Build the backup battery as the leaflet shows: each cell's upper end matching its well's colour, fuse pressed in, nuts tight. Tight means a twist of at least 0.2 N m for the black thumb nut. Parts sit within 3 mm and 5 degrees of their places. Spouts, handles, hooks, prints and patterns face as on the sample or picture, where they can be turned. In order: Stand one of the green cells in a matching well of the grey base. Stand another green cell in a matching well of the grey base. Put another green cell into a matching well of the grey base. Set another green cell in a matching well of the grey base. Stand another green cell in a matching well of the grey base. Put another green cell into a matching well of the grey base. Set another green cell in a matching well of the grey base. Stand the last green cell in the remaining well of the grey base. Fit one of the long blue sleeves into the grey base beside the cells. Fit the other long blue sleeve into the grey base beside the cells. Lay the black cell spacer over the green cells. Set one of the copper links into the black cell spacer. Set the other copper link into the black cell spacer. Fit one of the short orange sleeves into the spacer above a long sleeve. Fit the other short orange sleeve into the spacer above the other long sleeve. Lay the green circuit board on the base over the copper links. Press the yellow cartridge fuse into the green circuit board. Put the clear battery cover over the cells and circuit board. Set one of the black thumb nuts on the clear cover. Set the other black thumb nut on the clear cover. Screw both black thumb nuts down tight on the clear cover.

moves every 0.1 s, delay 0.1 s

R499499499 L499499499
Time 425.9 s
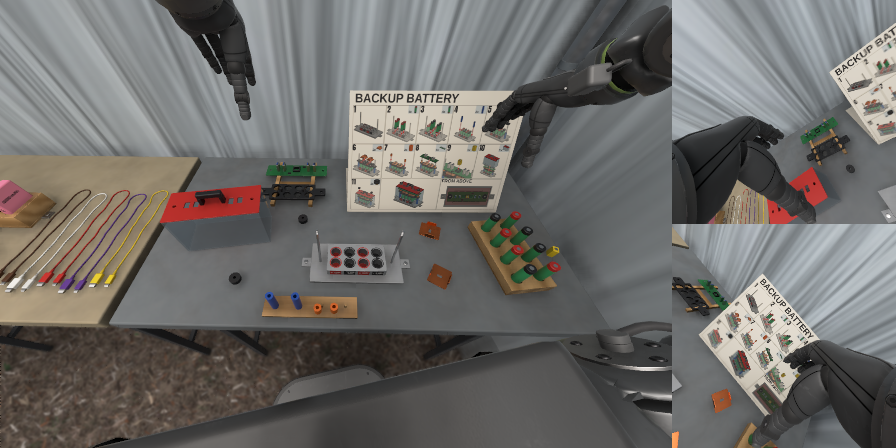C553 R572552331500600500481500598081t513490603i518589604m503590605r489590602l476588586e626525253 L472533329500600500520500402080t513510603i518411604m503410605r489410602l476412586e419486256

hold
R501500499
R503503499500499501500 L499500498
R506505500499498503500
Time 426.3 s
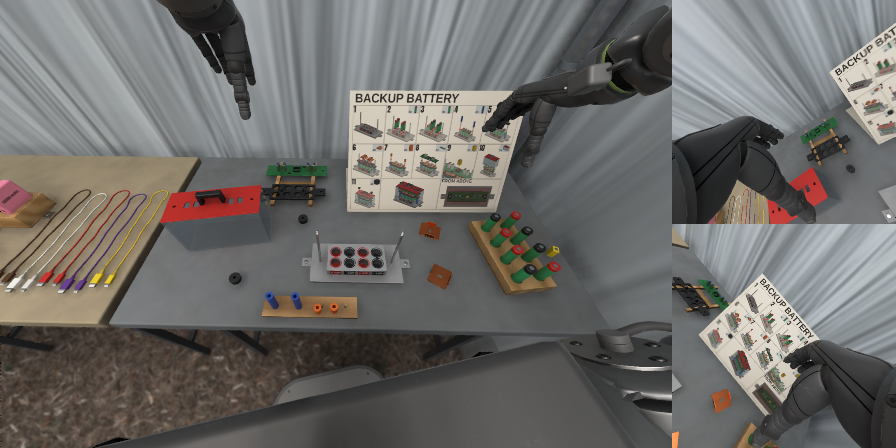C553 R572553331500600499481500598081t513490603i518589604m503590605r489590602l476588586e626525253 L472533329500600500520500402080t513510603i518411604m503410605r489410602l476412586e419486256

R508508501499497505500e505517498
R508511502499495506500e505521499
R506513504499493506500e505525503
R502516505499491506500e505529506
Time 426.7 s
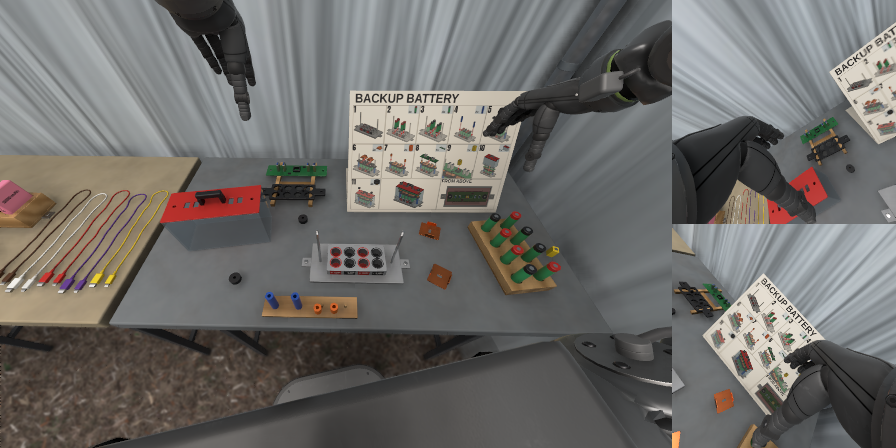C553 R575556332494600498477500597081t513490603i518589604m503590605r489590602l476588586e627530252 L472533329500600500520500402080t513510603i518411604m503410605r489410602l476412586e419486256

R498518507499489506500e504530510 L499499499
R492519509499486506500e502528515
R486519511500484505500e500525520
R481518513501482504500e498521524
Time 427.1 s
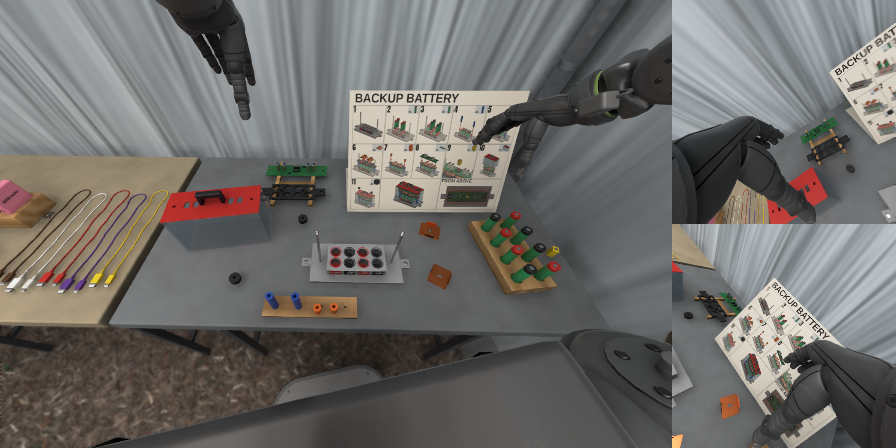C553 R574562335487599496464499593081t513490603i518589604m503590605r489590602l476588586e628539255 L472533329500600500520500402080t513510603i518411604m503410605r489410602l476412586e419486256

R478516514502481502500
R476513514503480500500
R476510513503481498500e492505528 Le501499501
R477508512504481496500e491499526
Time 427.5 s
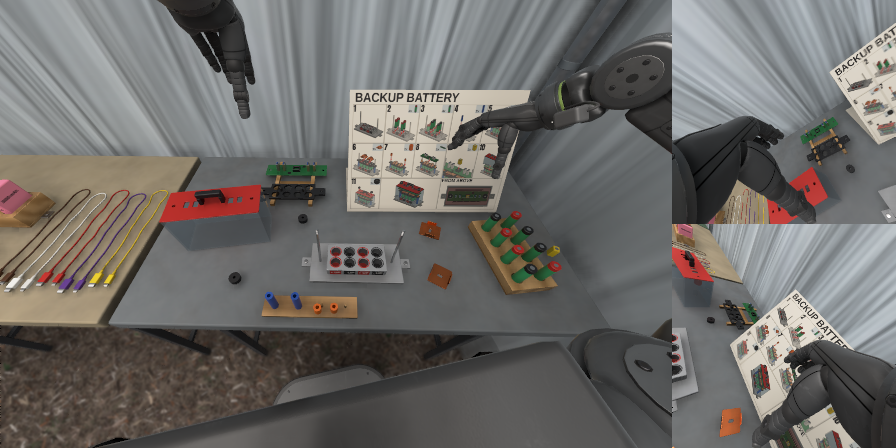C553 R567567340486599494444497583081t513490603i518589604m503590605r489590602l476588586e627545263 L472532329500600500520500402080t513510603i518411604m503410605r489410602l476412586e419486255

R479505511504482494500e491491524 Le500499501
R482503511504484493500e491489522
R487501509504487493500e491487518
R491500507504490494500e493487513
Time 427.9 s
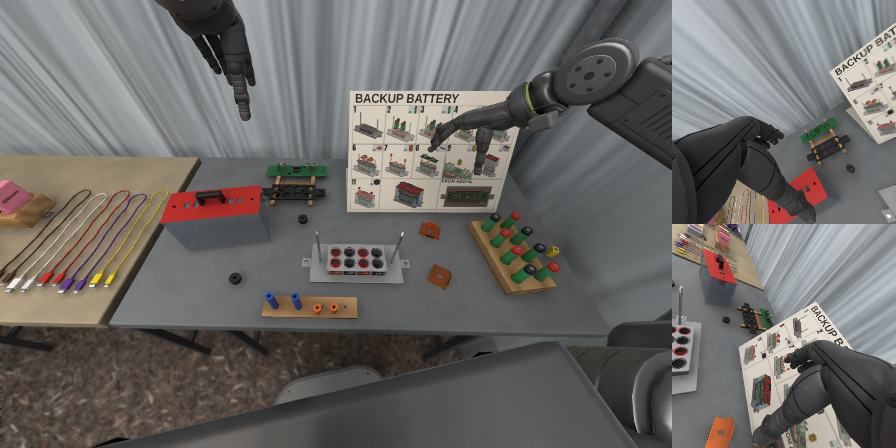C553 R561569344493600496429498570081t513490603i518589604m503590605r489590602l476588586e624544271 L472533329500600500520500402080t513510603i518411604m503410605r489410602l476412586e419486255

R495499505504492494500e495489509
R497499503503495496500e496491506
R499499502502497497500
hold
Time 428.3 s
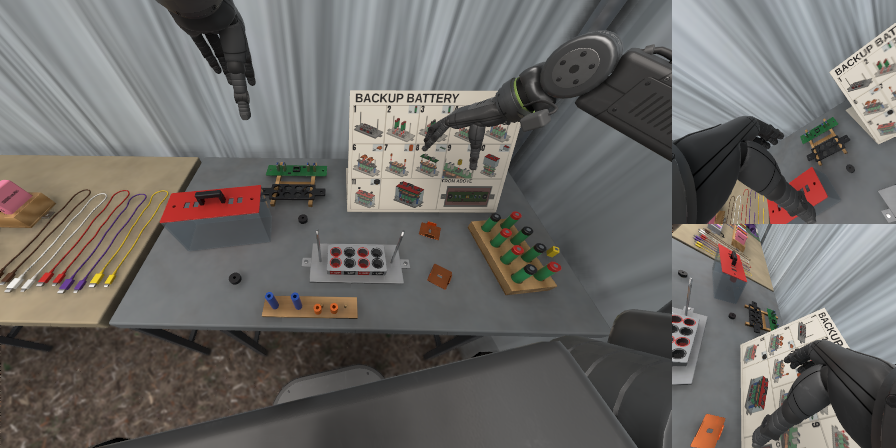C553 R559569346499600500423500563081t513490603i518589604m503590605r489590602l476588586e623541275 L472533329500600500520500402080t513510603i518411604m503410605r489410602l476412586e419486255

hold
R499499499
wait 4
R499498498
R499498497
hold
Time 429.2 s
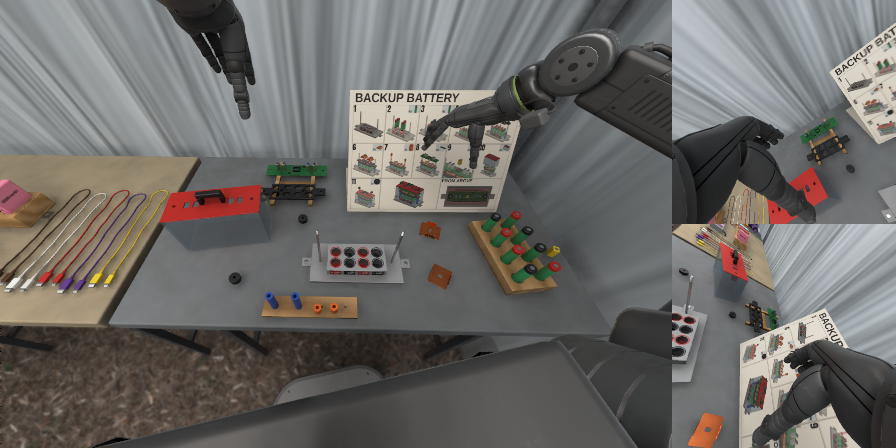C553 R559569346500600500422500563081t513490603i518589604m503590605r489590602l476588586e622540275 L472532329500600500520500402080t513510603i518411604m503410605r489410602l476412586e419486255

hold
hold
hold
B494501494
B481504481
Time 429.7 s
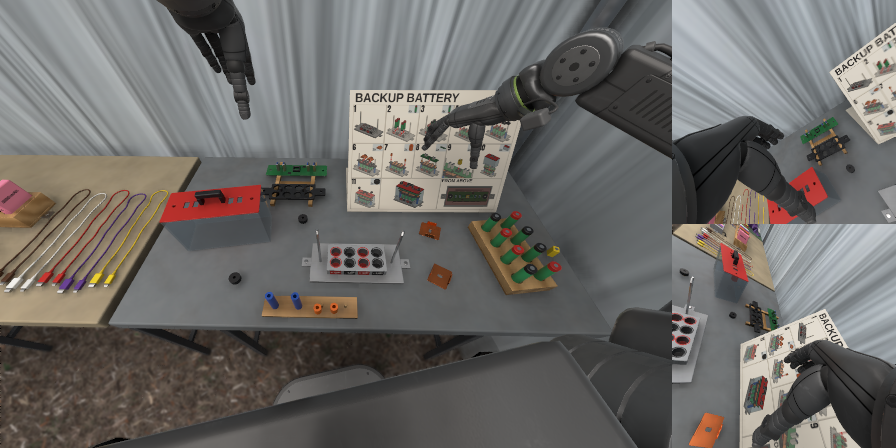C553 R559569346500600500422500563081t513490603i518589604m503590605r489590602l476588586e623540275 L472532329500600500520500402080t513510603i518411604m503410605r489410602l476412586e419486255

B467508466
B456512454
B450513449
B452512452
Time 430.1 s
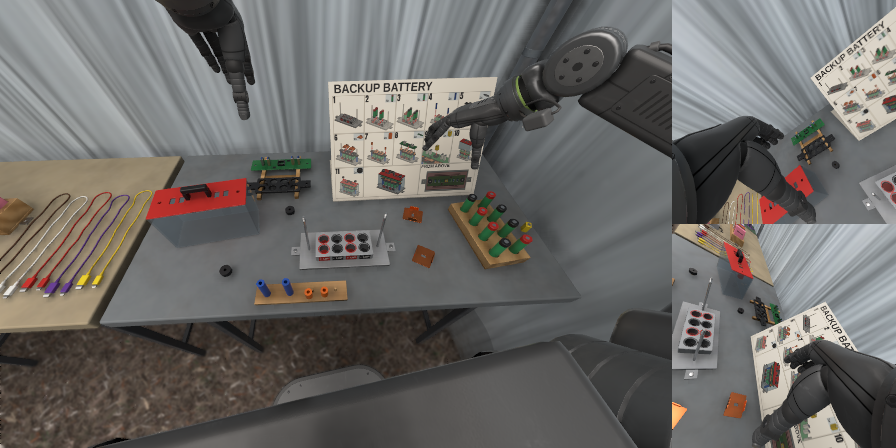C553 R559569345500600500422500563081t513490603i518589604m503590605r489590602l476588586e623540273 L472532328500600500520500402080t513510603i518411604m503410605r489410602l476412586e418485253

B462509461
B477506475
B492502490
hold
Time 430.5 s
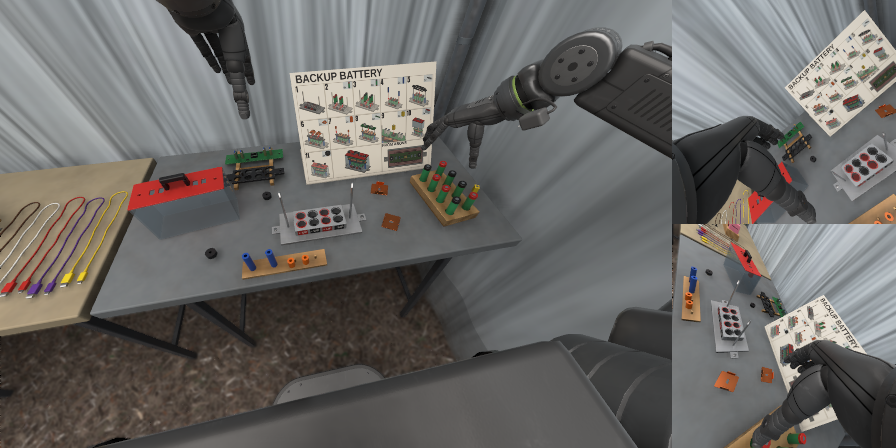C552 R559568347500600501422499563081t513490603i518589604m503590605r489590602l476588586e622540277 L472532330500600500520500402080t513510603i518411604m503410605r489410602l476412586e418486258

hold
hold
R499497495
hold
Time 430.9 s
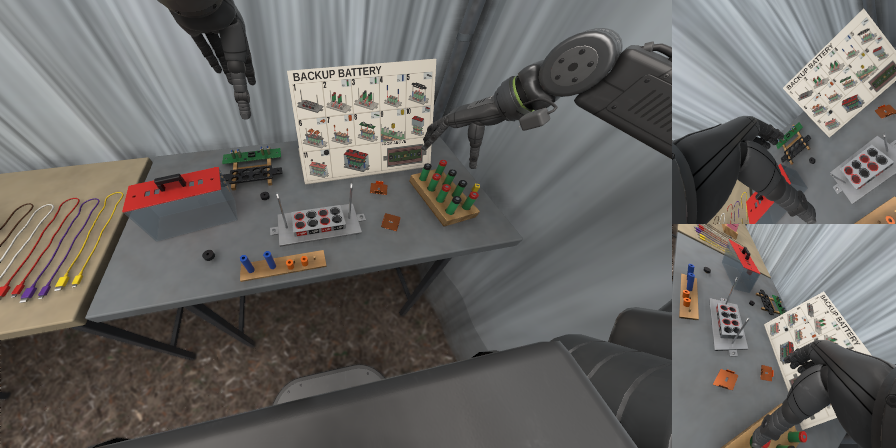C553 R559569346500600500422500563081t513490603i518589604m503590605r489590602l476588586e622540274 L472533329500600499520499402080t513510603i518411604m503410605r489410602l476412586e419486255

hold
hold
hold
hold
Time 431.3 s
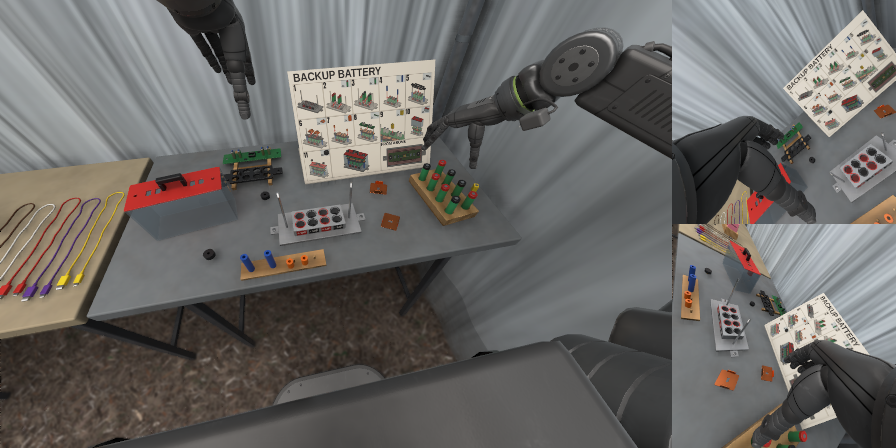C553 R559569346500600500422500563081t513490603i518589604m503590605r489590602l476588586e622540275 L472532329500600500520500402080t513510603i518411604m503410605r489410602l476412586e419486255

hold
hold
Rr500497501
Ri501500500m501500500r500480500l501490505
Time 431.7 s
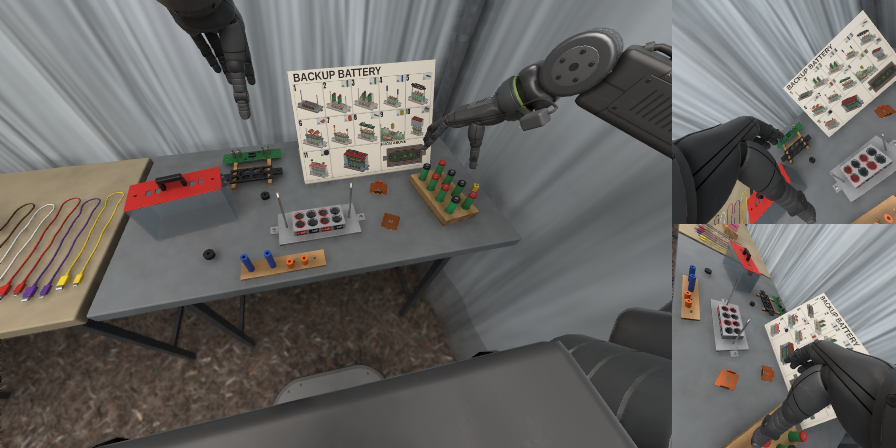C553 R559569346500600500422500563081t513490603i518589604m503590605r489590602l476588586e622540275 L472532329500600500520500402080t513510603i518411604m503410605r489410602l476412586e419486255

Ri502500500r501451484l504464503
Rm502500500r502450462l506447484
Rr502468457l505458462
Rr501491472l502482463
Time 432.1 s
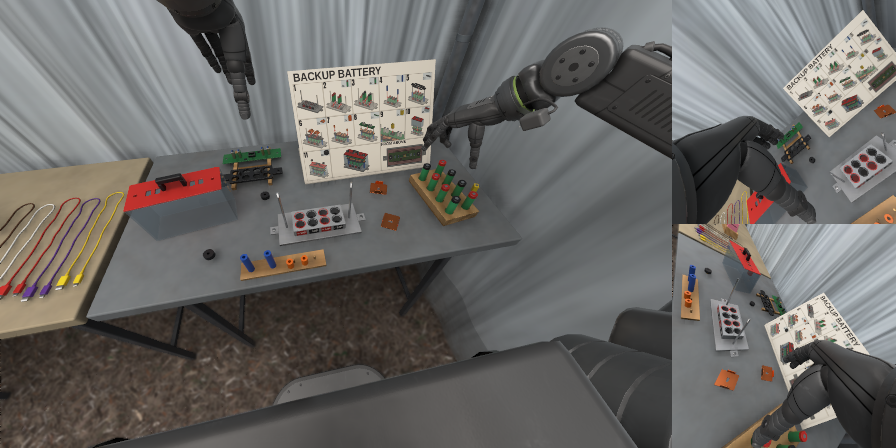C553 R559569346500600500422500563081t513490603i519589604m504590605r490542586l480550588e622540275 L472532329500600500520500402080t513510603i518411604m503410605r489410602l476412586e419486255

Rl501498481
Rl500501494
R500501501t500503501i500493501m500496500r500500497l500501497
R503506505500499500500t500509501i500488501m500491500
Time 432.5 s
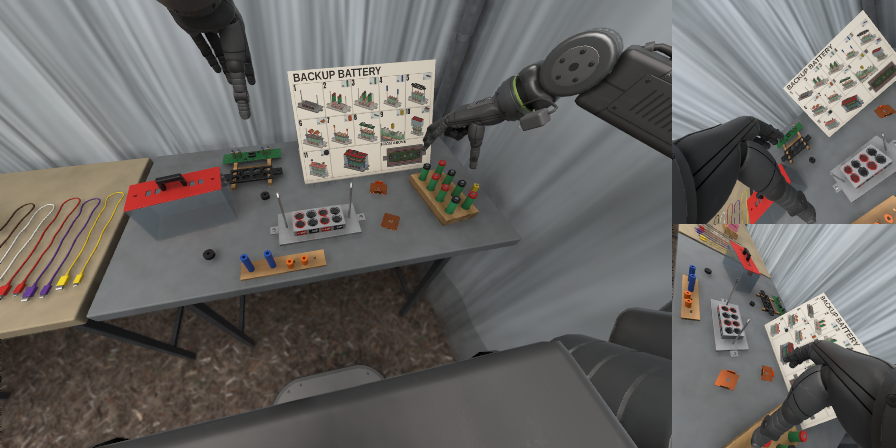C553 R559569346500600500422500563081t513489603i520589604m505590605r491533559l482532553e622540275 L472532329500600500520500402080t513510603i518411604m503410605r489410602l476412586e419486255

R507514513t500511501i500486501m500488500
R513525523500497500500t500511500i500488500m500488500
R517534532500497500500t500511500i500489500m500488500
R521540538500496500500t500512500i500489500m500488500
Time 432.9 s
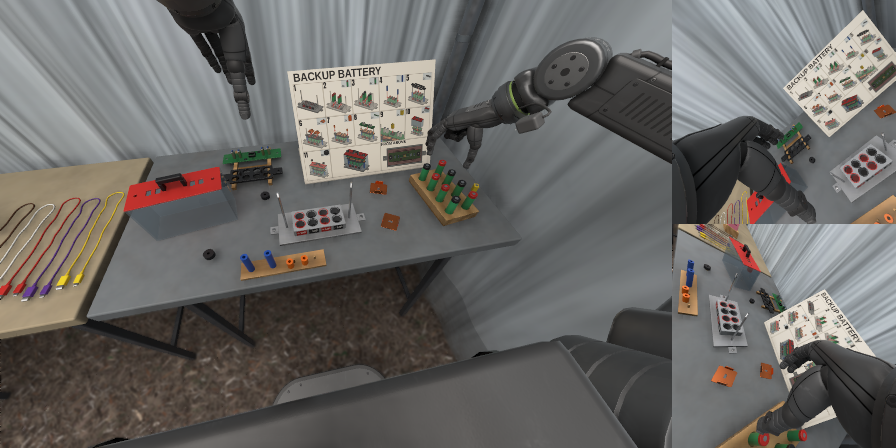C553 R561573350500600500421500562062t513501605i520574606m505577605r491533556l482533550e622540276 L472532329500600500520500402080t513510603i518411604m503410605r489410602l476412586e419486255

R522543541501496499500t500513500i500490500m500488500
R522543541501496499500t500511500i500495500m500490500
R520540536501496499500t500503500i500496500m500495500
R514534526t500503500m500497500
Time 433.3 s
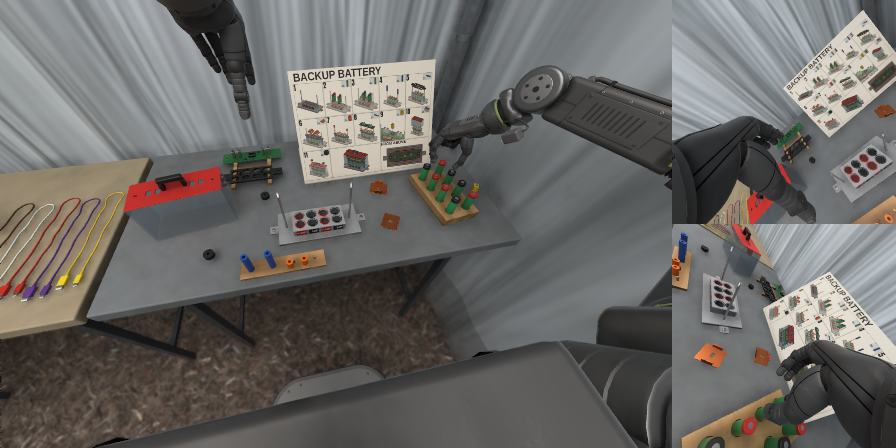C553 R568587363500600499418500558035t513515605i520562606m505563605r491533556l482533550e618542284 L472532329500600500520500402080t513510603i518411604m503410605r489410602l476412586e419486255

R508526515i500497500
R503515506t501516496i499491498m500492497r500501498l500500499
R501506501501500500500t500502500i500500499m500499500r500501499l501500500
Ri501503500
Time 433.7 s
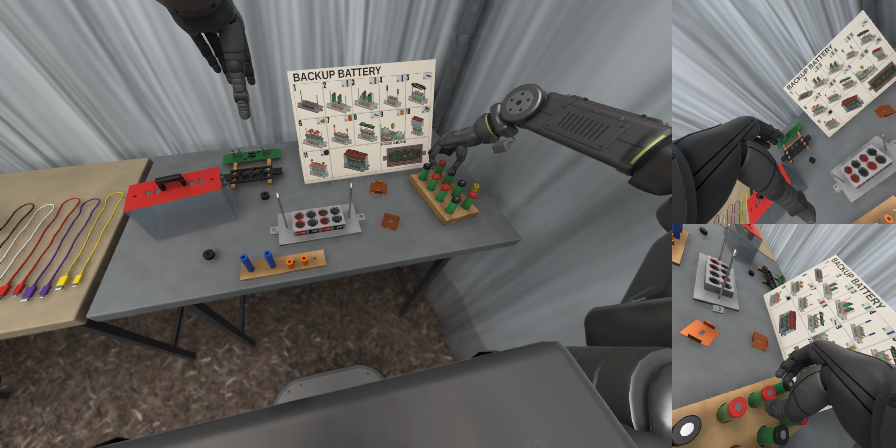C553 R572597370500600499417500556025t513520604i519557605m505558605r491533556l482533550e614544289 L472532329500600500520500402080t513510603i518411604m503410605r489410602l476412586e419486255

Ri501505501
hold
Rm500501500
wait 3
R500504500
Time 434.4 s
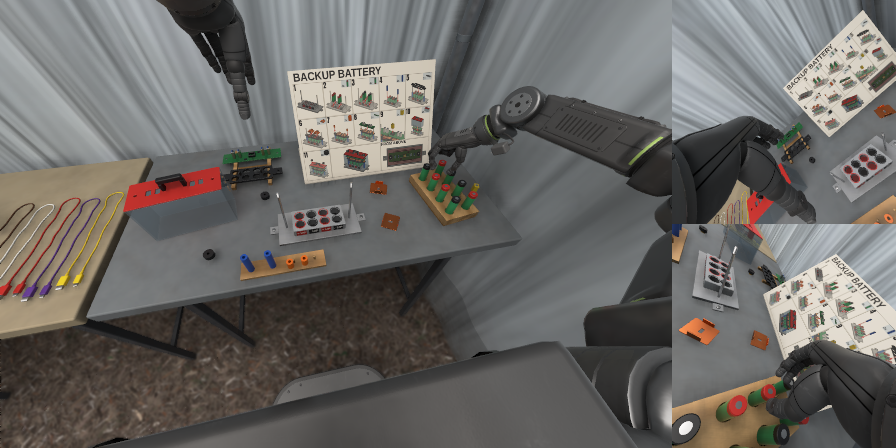C553 R572597370500600500417500556028t513519605i520560605m505560605r491534555l483533550e614544289 L472532329500600500520500402080t513510603i518411604m503410605r489410602l476412586e419486255

R500510501e497500503
R501514501
R500515500
R500514499
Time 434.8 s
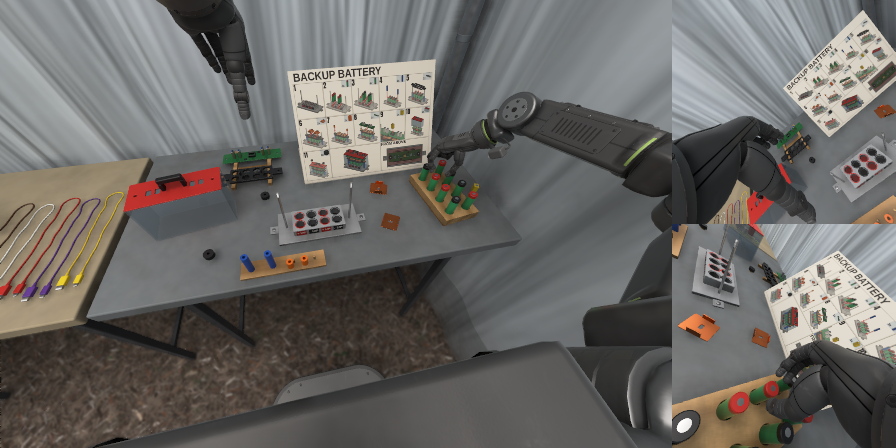C553 R573601371500600500417500556028t513519605i520560605m505560605r491534555l483533550e614545290 L472532329500600500520500402080t513510603i518411604m503410605r489410602l476412586e419486255

R499512499
R499507499501500499500
hold
hold
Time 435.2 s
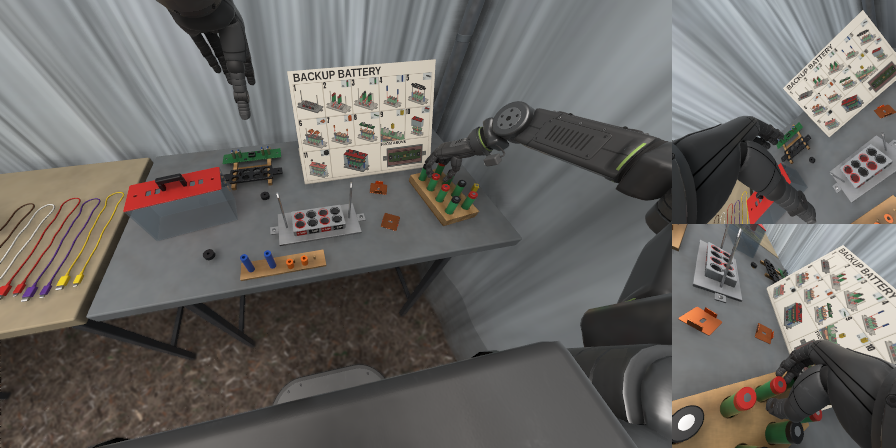C553 R573605371500600500417500556028t513519605i520560605m505560605r491534555l483533550e613546290 L472533329500600500520500402080t513510603i518411604m503410605r489410602l476412586e419486255

hold
hold
Rt500506500i500495500m500495500
hold
Ri500494500m500495500
